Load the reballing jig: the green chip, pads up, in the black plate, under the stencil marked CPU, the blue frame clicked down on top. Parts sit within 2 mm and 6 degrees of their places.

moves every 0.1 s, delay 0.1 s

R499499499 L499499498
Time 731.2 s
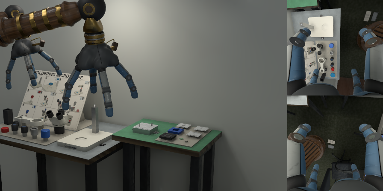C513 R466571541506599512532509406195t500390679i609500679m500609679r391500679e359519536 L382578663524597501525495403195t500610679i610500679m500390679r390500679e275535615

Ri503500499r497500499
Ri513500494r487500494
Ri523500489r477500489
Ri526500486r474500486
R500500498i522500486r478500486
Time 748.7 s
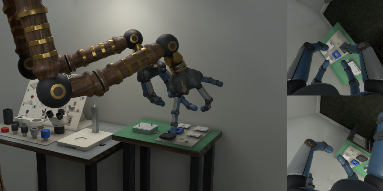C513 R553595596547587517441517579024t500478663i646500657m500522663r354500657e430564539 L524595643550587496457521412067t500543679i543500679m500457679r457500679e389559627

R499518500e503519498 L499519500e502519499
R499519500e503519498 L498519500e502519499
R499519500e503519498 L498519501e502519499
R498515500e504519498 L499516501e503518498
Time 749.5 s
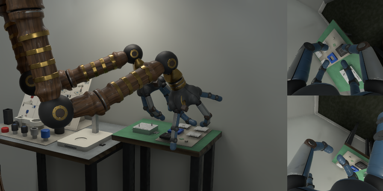C513 R553608596547587517441517579024t500478663i646500657m500522663r354500657e431580539 L524609643550587496457521412067t500543679i543500679m500457679r457500679e390574626

hold
R499500500
hold
L499501501500500501500
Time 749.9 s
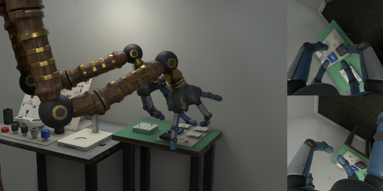C513 R553608596547587517441517579024t500478663i646500657m500522663r354500657e431579539 L524609643550587496457521412067t500543679i543500679m500457679r457500679e390574627

L500504501500500503500
L501510502500500507500
L502516503501500512500
L504520505501500516500
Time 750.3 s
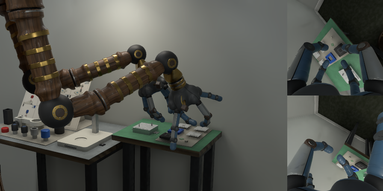C513 R553608596547587517441517579024t500478663i646500657m500522663r354500657e431579539 L525612644543590496455517412067t500543679i543500679m500457679r457500679e394572624

L505522505501500518500
L505523505501500518500
L505523505501500518500
L504520505501500516500
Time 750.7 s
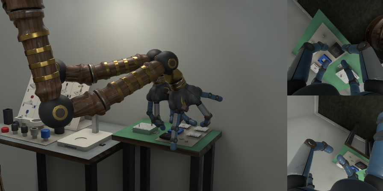C513 R553609596547587517441517579024t500478663i646500657m500522663r354500657e431579539 L526623646516599497452506413067t500543679i543500679m500457679r457500679e412563620

L502515504501500512500
L501509502501500507500
L499503501501500503500
L498500501
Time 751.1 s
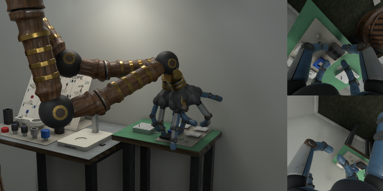C513 R553609596547587517441517579024t500478663i646500657m500522663r354500657e431579539 L528630647500600499451499413067t500543679i543500679m500457679r457500679e425554622

L499499501500500500500
hold
hold
hold
hold
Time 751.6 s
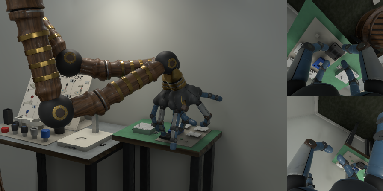C513 R553609596547587517441517579024t500478663i646500657m500522663r354500657e431579539 L528630647499600499451499413067t500543679i543500679m500457679r457500679e426554623

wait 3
L498501500
L498503500500500499500
L498506500
L498509500
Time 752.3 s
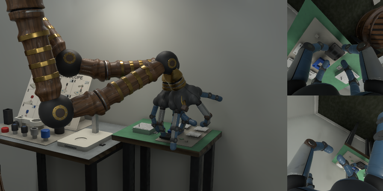C513 R553609596547587517441517579024t500478663i646500657m500522663r354500657e431579539 L527630647500600499451499413067t500543679i543500679m500457679r457500679e426554623

L499510500
L499508500
L499504501
hold
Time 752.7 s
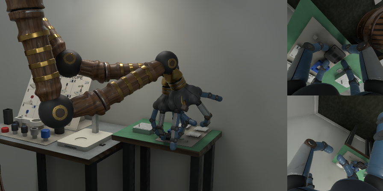C513 R553609596547587517441517579024t500478663i646500657m500522663r354500657e431579539 L527635647500600499451499413067t500543679i543500679m500457679r457500679e426555624

hold
L498499500t500497500i497500500m500503500r503500500
Lt500491500i491500500m500509500r509500500
Lt500488500i487500500m500513500r512500500
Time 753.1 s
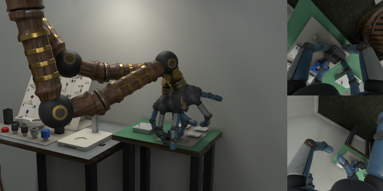C513 R553608596547587517441517579024t500478663i646500657m500522663r354500657e431579539 L527635647500600499451499413061t500540679i541500679m500459679r459500679e425555624

Lt500498499i497500499m500503499r503500499
Lt500497498i494500497m500506497r506500497
Lt500494496i490500494m500511494r510500494
Lt500492497i488500495m500512495r511500495
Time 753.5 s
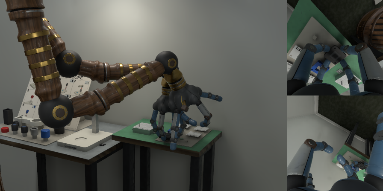C513 R553609596547587517441517579024t500478663i646500657m500522663r354500657e431579539 L527635647500600499451499413055t500537679i537500679m500463679r463500679e425555624

L499497500m500511496
L499495500m500510496
L499491500
L498488501
